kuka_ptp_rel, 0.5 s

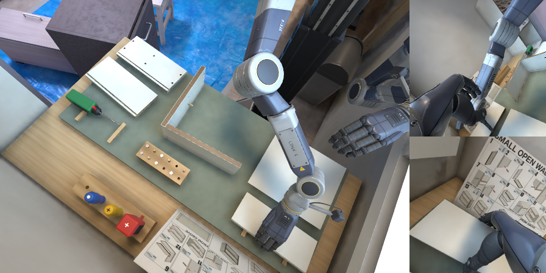R joints -14 72 -108 39 48 -49 94, 632 96 58, 6 13 -99, 98 -19 4, 96, tips 14 -12 123, 21 104 125, 4 104 126, -13 103 122, -28 101 104. L joints 29 6 -16 138 52 -88 -32, 390 99 307, 40 -34 -85, -59 62 -52, 33, tips 15 -23 124, 21 -71 125, 4 -71 125, -13 -71 122, -27 -74 109. Torso joints 683. Base. Camera 726 -170 840, -35 -8 -93, -40 91 7

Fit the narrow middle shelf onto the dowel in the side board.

R: PTP_REL {A1 0.00, A2 -0.01, A3 0.11, A4 -0.18, A5 0.14, A6 0.05, A7 -0.29}
R: GRIP(64.5)
R: SET_thumb({thumb_x 2.5, thumb_y 9.5, thumb_z 1.1})
R: SET_index({index_x 0.8, index_y -5.2, index_z 1.5})
R: SET_middle({middle_x 0.0, middle_y -5.0, middle_z -0.6})
R: SET_ring({ring_x -0.4, ring_y -1.3, ring_z -0.1})
R: SET_little({little_x 0.0, little_y -5.7, little_z 2.6})
L: PTP_REL {A1 -0.04, A2 0.23, A3 -0.02, A4 -0.25, A5 -0.01, A6 0.04, A7 0.08}
L: GRIP(33.6)
